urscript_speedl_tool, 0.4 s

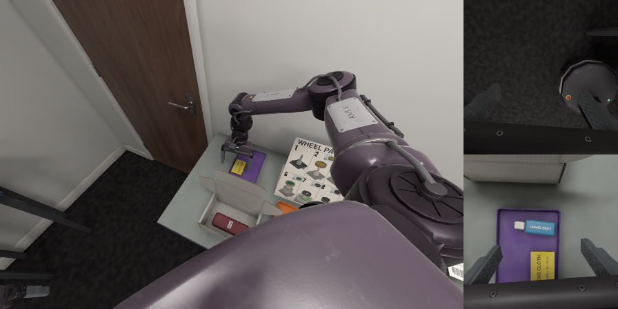R 18 664 427, -11 94 -32, -96 -1 29, 110. L -562 601 -55, 0 100 0, 86 0 50, 110. Base. Head -30 54. Camera 1647, 0 81 59, 100 0 0

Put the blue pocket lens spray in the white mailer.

speedl(in_tool([-0.021, -0.036, 0.110, -0.06, 0.03, 0.24]), a=5) # right
rq_move(0) # right
speedl(in_tool([0.000, 0.000, 0.000, 0.00, 0.00, 0.00]), a=5) # left
rq_move(0) # left
set_base([0.000, 0.000, 0.000])
set_head([0.00, 0.00])
